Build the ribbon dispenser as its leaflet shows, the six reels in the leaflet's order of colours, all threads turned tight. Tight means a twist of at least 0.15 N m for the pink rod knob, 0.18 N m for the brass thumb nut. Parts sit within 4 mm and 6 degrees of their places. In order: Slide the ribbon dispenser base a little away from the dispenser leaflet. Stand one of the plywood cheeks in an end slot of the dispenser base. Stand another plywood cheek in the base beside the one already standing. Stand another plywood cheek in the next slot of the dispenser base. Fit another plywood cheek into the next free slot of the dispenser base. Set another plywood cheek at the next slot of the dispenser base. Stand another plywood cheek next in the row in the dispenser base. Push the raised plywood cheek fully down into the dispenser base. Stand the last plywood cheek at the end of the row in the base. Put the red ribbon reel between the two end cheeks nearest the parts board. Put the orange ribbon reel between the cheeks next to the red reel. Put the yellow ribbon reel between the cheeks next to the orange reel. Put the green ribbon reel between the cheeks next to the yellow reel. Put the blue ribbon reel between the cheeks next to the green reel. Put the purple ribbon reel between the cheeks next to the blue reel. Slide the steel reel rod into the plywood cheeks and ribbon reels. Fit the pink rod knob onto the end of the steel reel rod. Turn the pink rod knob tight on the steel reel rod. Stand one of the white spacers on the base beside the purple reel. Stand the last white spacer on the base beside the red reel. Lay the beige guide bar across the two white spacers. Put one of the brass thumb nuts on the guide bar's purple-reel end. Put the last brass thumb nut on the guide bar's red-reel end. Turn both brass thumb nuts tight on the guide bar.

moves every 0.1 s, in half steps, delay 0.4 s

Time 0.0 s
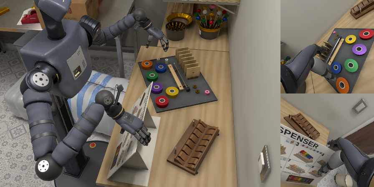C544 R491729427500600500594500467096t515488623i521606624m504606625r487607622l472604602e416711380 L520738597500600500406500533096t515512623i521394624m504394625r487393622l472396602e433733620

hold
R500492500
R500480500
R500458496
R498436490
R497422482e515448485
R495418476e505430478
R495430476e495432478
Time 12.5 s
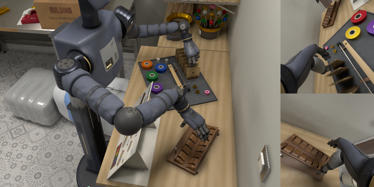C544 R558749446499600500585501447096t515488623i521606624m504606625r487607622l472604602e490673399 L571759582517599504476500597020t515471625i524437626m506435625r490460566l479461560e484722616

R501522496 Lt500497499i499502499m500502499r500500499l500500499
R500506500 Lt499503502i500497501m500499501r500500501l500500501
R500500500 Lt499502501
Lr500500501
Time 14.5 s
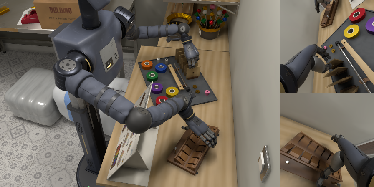C544 R565769452500600500584500445096t515464606i521629607m504630608r487630605l470622587e496686410 L571762582517598504477500597015t515468624i523439626m506438625r490460566l478461559e484723616

R498534500t500501500i500496501m500498500
R500524500500500500500t500493496i500498502m500497503r500497502l500492505
R500512500502500500500t500499499i500492506m500490507r500489506l500491506
Rt500509506i500492506m500490507
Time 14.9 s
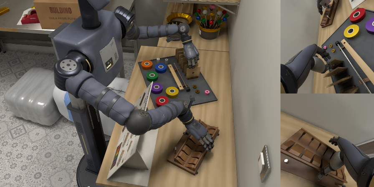C544 R565777452500600500584500445096t515477617i521616617m504617618r487618615l472612597e496690411 L571762582517598504477500597015t515468624i523439626m506438625r490460566l478461559e484723616

R500498500500500500500i500488506m500488505r500489504
Rt500509505i500495502m500495502r500497501
Rt500505502i500498501m500495501r500496500
Rt500513504i500493502m500499500r500499500l500499500
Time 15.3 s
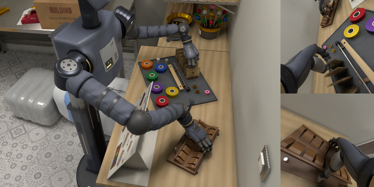C544 R565781452500600501584500445096t515475616i521612621m504612622r487610619l473601604e496693413 L571762582517598504477500597015t515468624i523439626m506438625r490460566l478461559e484723616

hold
R498502502t501512504m500498500r500497501
Rt501511503i500494502m500496500
R500500500
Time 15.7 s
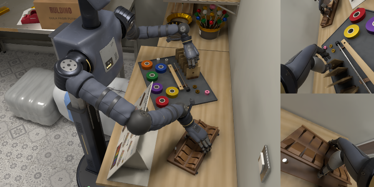C544 R565780452500600500584500445096t515482621i521609623m504604626r487604621l472601604e496693413 L571762582517598504477500597015t515468624i523439626m506438625r490460566l478461559e484723616

R500498500t501513504i500493503m500495501
R500496500t501514504i500492503
R500492500
R504490501500494500500t500516504i500490503
R513492499500486500500
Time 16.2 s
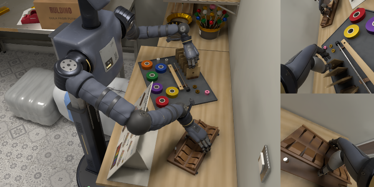C544 R565780452500600501584501446096t515485622i521608623m504605625r487605621l472600604e496693413 L571762582517598504477500597015t515468624i523439626m506438625r490460566l478461559e484723616

R519494498498480500500t500517504i500490503m500494500r501496501
R526496496498478500500t500520504i501493502
R530498494500476500500t499523505m500497500r500499500
R531498491500476500500t498526506m501499501
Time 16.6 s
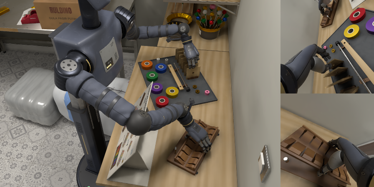C544 R565779452500600501585501448096t516485622i521606624m504604626r487604622l472600604e496692412 L571762582517598504477500597015t515468624i523439626m506438625r490460566l478461559e484723616

R534498487500478498500t498528506i501494502e504486499
R536498487500476498500t496531506m500499500r500499500
R534498487498476500500t495534507i501493502m500498500
R534500487498478500500t494535507r500498500
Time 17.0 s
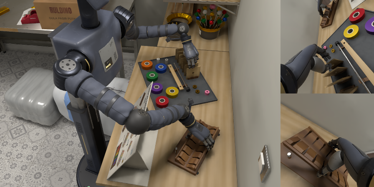C544 R568779453499600500593501463096t517482621i520603625m504600626r488600622l472600604e496691412 L570762582517598504477500597015t515468624i523439626m506438625r490460566l478461559e484723616

R527502490500482500500t492534506i503490503
R521506490t491537507r500498500
R516510491t489539506
R512512492t489540506i504489503m501498500
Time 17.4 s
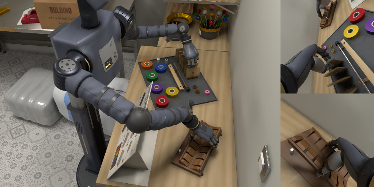C544 R572779453499600500597501477096t519480620i519605624m504600626r488600622l472600604e497689412 L570762582517598504477500597015t515468624i523439626m506438625r490460566l478461559e484723616

Rt488541506i504488504m501497500r500501500
Rt488541505i504487504
Rt488542505i504485504m500495500
Rt498542506i501481504r500499500
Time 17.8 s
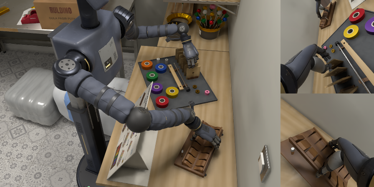C544 R574779452500600501598501481096t519480620i519606624m504600626r488598622l472600604e497689413 L570762582518598504477500597015t515468624i523439626m506438625r490460566l478461559e484723616

R508514492498494500500
Rt498544506i501481505m500494501r500498500
R508512494t497546506i501480505r500501500
hold
Rt497548505m500494500
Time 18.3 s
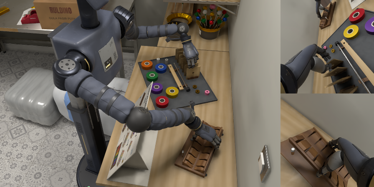C544 R574779452499600501598501481096t519481621i520606624m504600626r488598622l472600604e497689413 L570762582518598504477500597015t515468624i523439626m506438625r490460566l478461559e484723616

R508512494t498524506i501490503m500497500
R508510494t500501500i500501500m500501500r500499500
R508506494t500499499i500502499m500502500r500501500l500502499
R505504495t499498498i500504498m500504500r500502500l500503498
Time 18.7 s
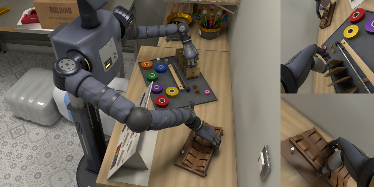C544 R575779452500600501598500482096t520481621i519606624m504599626r488598622l472600604e497689413 L570762582518598504477500597015t515468624i523439626m506438625r490460566l478461559e484723616

R503498497t500498499i500507497m500505500r500504500l500505497
R501494496t498497498i501510494m500512495r500512497l500510494
R500490498t495495496i502511493m500514493r500516493l500511493
R500486500t493498497r500514493
R500470500t495503500i502504496m500506496
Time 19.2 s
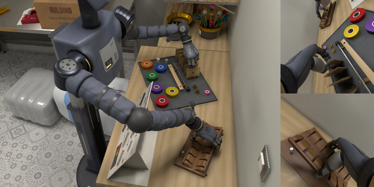C544 R575779452500600500599500483096t522476618i518606624m504601626r488599622l472602603e497689412 L571762582517598504477500597015t515468624i523439626m506438625r490460566l478461559e484723616

R502446500t498505503i501501499e503460486
R508438518500508500500m500501499e512458503
R519452551500518500500t500502500l499501499e527478537
R533474583500528500500e540502577
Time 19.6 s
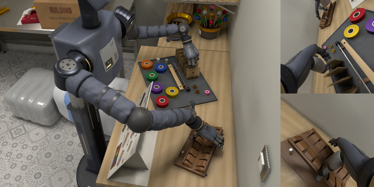C544 R576777452500600500599500484096t518471614i520616619m504615620r488614617l472613596e497688412 L571762582517598504477500597015t515468624i523439626m506438625r490460566l478461559e484723616

R543490602500534500500e544530606
R540506597500534500500e529556609
R529524572500528500500l500502498e511570597
R516538540498516500500e498568573
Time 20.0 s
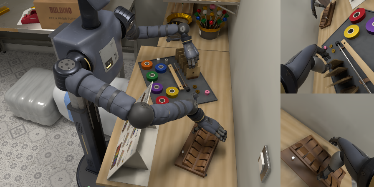C544 R578767456500600500597500477096t516476617i521617618m504617619r488617615l472614595e500681413 L571762582517598504477500597015t515468624i523439626m506438625r490460566l478461559e484723616

R505550515498506500500e486564546
R502556502e481560531
R500558498e480552526
R495546503e483538519
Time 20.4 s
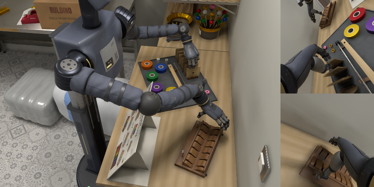C544 R586767475499600501590501456096t516477617i521617618m504617619r488617615l472612596e506691435 L571762582517598504477500597015t515468624i523439626m506438625r490460566l478461559e484723616

R486524507e487526503
R481508510500496498500e488518489
R477502509500494498500e488514481
R475500511500490500500e488514479
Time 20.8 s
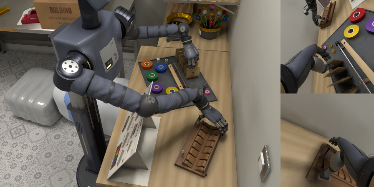C544 R586779477499600500588501453096t516477617i521617618m504617619r488617615l473612597e503703443 L571762582517598504477500597015t515468624i523439626m506438625r490460566l478461559e484723616

R472500514502488502500e487516477
R472500514502490500500i500494503r500499501e486518478
R472500514500492500500i500492504m500498501e486516482 L498496502500500500500
R477500511500494500500i500491504m500497501e488512489
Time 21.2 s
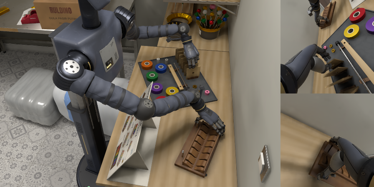C544 R583782479500600500589500455096t516477617i521620616m504618618r488618615l473612597e500708442 L571762582517598504477500597015t515468624i523439626m506438625r490460566l478461559e484723616

Ri500491504m500497501r500498501e493510494
R498500498500500500500
hold
R498500498i499493504m500498501
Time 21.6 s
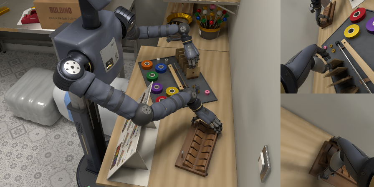C544 R580781481500600500592500461096t516477616i521621615m504619618r488619614l473612597e498710438 L571762582517598504477500597015t515468624i523439626m506438625r490460566l478461559e484723616

Ri499494503m500500501
Rm500501500r500501500
Ri499494503
Re506490499
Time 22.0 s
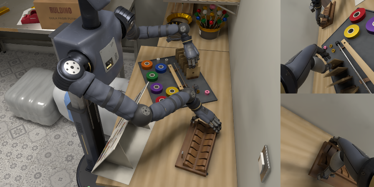C544 R579781481500600500593500462096t515477616i522617617m504617619r488617615l473612597e497711438 L571762582517598504477500597015t515468624i523438626m506438625r490460566l478461559e484723616

R496502501i498494503e515474497
Re519464496
Re519462496
Re520460500
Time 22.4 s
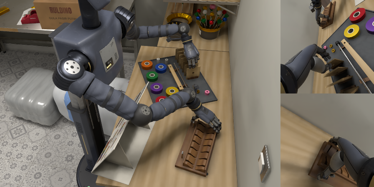C544 R579781481500600500593500462096t515477617i522617618m504618619r488618615l473612596e497711438 L571762582517598504477500597015t515468624i523438626m506438625r490460566l478461559e484723616

Ri499493502e516466502
hold
hold
hold
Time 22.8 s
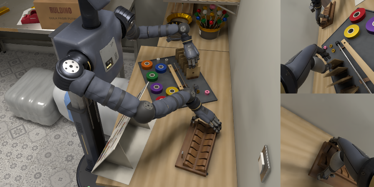C544 R579781481501600499593499462096t515477617i521617618m504618619r488618615l473612596e501704437 L571762582517598504477500597015t515468624i523438626m506438625r490460566l478461559e484723616

hold
R498492500
R500478498e498498489
R500452498e497498479
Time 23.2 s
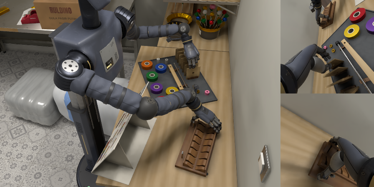C544 R579781481500600500593500462096t515477617i521616617m504618619r488618615l473613596e503700437 L571762582517598504477500597015t515468624i523438626m506438625r490460566l478461559e484723616

R498428498i500497502e492498470
R494414488i500502500e488498460
R486416472i501505498e487488448
R466432441e477480419
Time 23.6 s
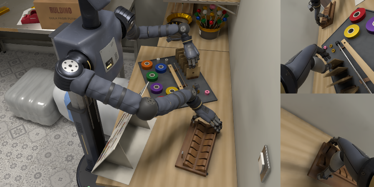C544 R580778480500600500593500462096t515477617i520614618m504618619r488618615l472613596e503700437 L571762582517598504477500597015t515468624i523438626m506438625r490460566l478461559e484723616

R448448411i501503498e460478395
R438460392e446476385
R436466385i500501500e435474389
R434468385e425474395
